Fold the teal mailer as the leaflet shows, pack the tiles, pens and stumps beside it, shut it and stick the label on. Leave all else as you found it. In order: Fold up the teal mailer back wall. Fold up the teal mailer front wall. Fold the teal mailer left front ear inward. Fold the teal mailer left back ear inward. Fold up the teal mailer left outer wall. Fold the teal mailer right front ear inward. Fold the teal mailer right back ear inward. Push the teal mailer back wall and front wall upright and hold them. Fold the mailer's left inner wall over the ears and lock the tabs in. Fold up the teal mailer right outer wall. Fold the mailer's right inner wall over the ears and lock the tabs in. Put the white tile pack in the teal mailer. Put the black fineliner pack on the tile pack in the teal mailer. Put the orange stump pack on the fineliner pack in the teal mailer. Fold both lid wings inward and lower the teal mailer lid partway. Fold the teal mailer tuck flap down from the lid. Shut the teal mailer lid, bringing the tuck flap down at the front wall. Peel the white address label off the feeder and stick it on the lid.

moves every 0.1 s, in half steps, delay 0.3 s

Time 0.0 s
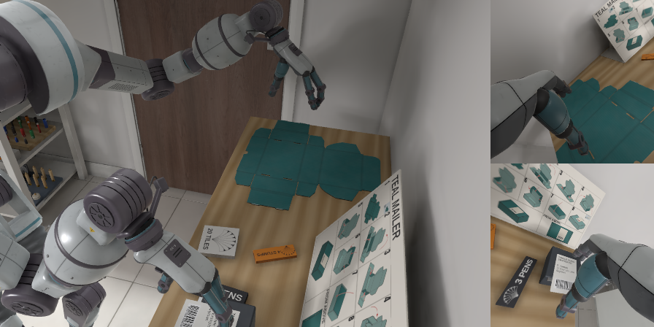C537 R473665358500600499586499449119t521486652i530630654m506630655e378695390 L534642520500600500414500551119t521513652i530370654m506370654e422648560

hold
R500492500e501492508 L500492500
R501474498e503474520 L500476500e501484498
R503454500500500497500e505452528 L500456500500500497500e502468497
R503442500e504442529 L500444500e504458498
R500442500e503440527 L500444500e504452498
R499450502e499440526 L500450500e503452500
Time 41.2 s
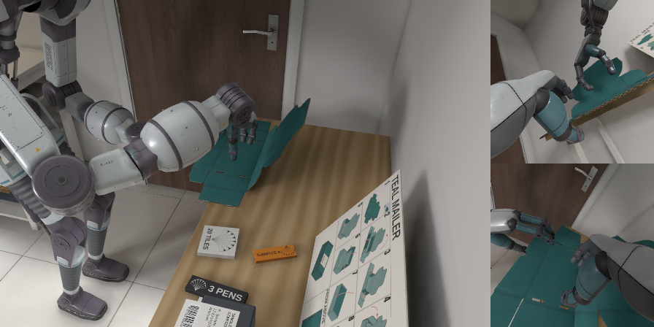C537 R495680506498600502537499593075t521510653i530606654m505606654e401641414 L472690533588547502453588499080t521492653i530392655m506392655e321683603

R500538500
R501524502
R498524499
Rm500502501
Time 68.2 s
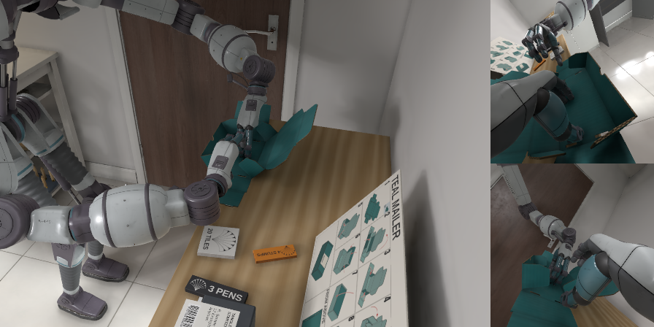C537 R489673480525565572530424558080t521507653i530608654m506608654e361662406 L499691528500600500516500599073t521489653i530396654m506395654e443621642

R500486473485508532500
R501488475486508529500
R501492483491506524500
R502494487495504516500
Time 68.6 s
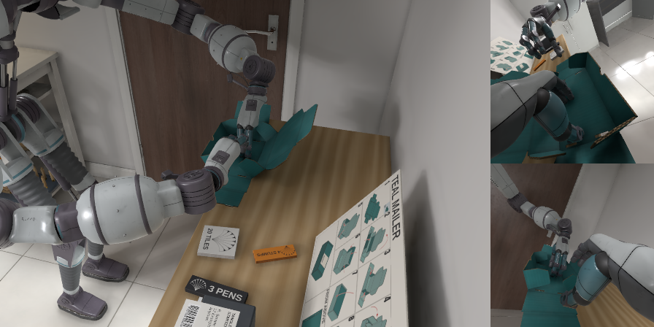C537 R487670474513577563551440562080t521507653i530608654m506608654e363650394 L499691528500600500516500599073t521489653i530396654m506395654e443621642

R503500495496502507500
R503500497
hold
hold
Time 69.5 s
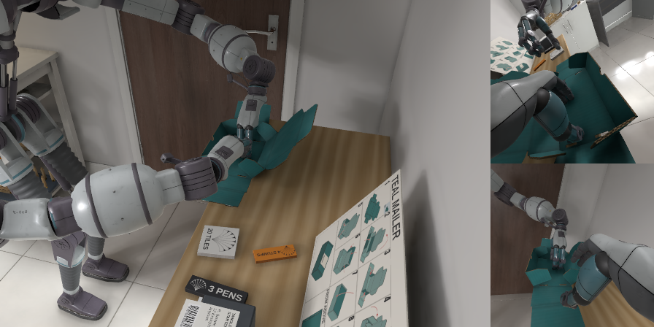C537 R486668470504582557561453563083t521506653i530610654m506609654e364644389 L499691528500600500516500599073t521489653i530396654m506395654e443621642

Rt501470481m500534482
Rt499484487i500515490
Rt500494493i500508494m500511492
Rt500497496
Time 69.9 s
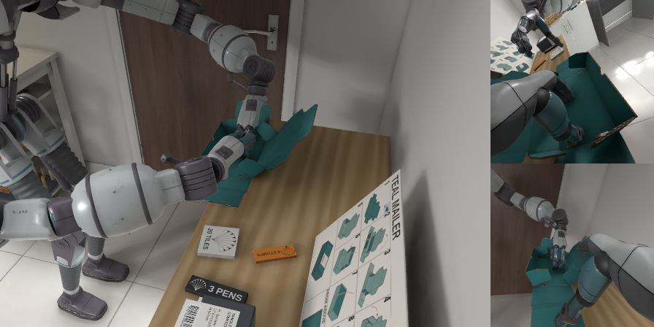C537 R486668470504582557561453563119t522462638i530652636m506650639e364644389 L499691528500600500516500599073t521489653i530396654m506395654e443621642

Rm500502499
R504504499501500502500t500506505i500497502m500498502
R505508496502500506500t500510510i500494506m500495506
R508512493505502511500t500512510i500491509m500491508
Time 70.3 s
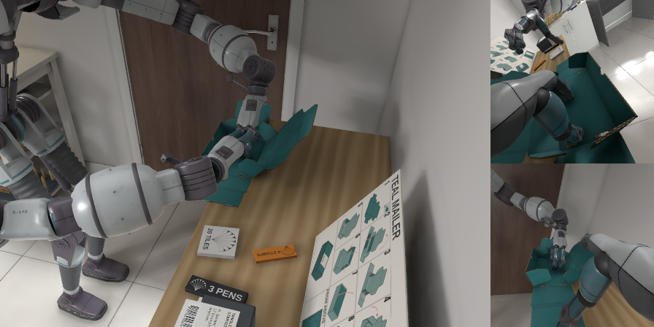C537 R486668470504582557561453563119t522456631i530660631m506660631e364644389 L499691528500600500516500599073t521489653i530396654m506395654e443621642

R511520488508506519500t500510507i500489510m500490509
R513528481510510524500t500510506i500489509m500489509
R514534479511512528500i500494505m500495504
R514536477512512532500i500495504m500495504e509498501
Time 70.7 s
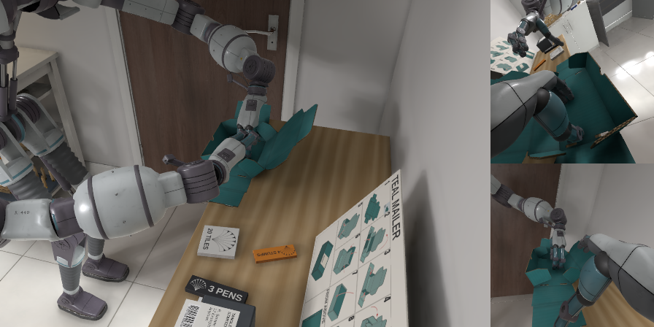C537 R487670469499580560566455560119t521467641i530651639m506652640e365645390 L499691528500600500516500599073t521489653i530396654m506395654e443621642

R514536477512512532500t500498500i500498501m500499500e511496501
R516536476512512532500t500498499i500492503m500496502
R516536476512512532500t500493496i500499501m500498502
R514536479512514532500t500498498m500498502
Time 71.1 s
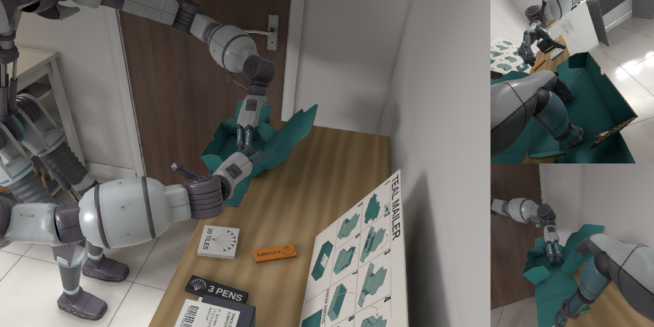C537 R488676465489574566578464552119t522475645i530644645m506645645e367645391 L499691528500600500516500599073t521489653i530396654m506395654e443621642

R517536486514514531500t500503501i500503499m500501500
R518536499515514529500t500511504i500495501m500498500
R522534516516516526500t500502501i500499500m500499500
R523532535515518522500t500499500i500501500
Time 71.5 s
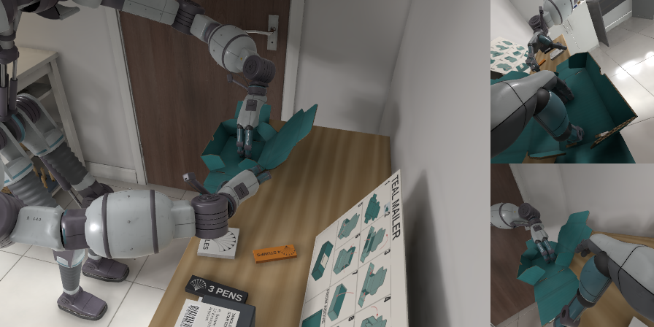C537 R491683461479562576590481540119t522472644i530642646m506643647e370646393 L499691528500600500516500599073t521489653i530396654m506395654e443621642

R523528547514516519500i500503499e510520524
R522522552513512515500e512518526
R518516553511508509500e512516526
R510510551507504504500e507516523
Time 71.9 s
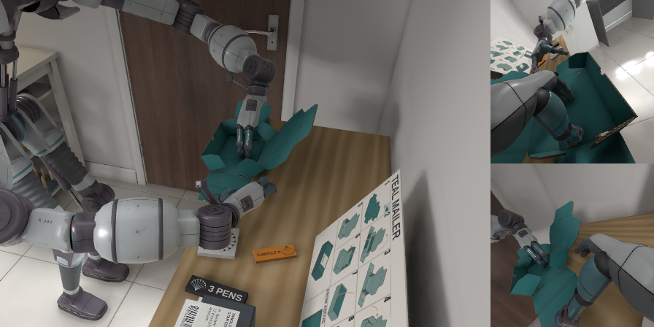C537 R495688467479549585596492528119t521475645i530642646m506642647e372650398 L499691528500600500516500599073t521489653i530396654m506395654e443621642

R497506545e493514511
R484504536501504498500e477514499
R473504527498508494500
R465500523497510490500
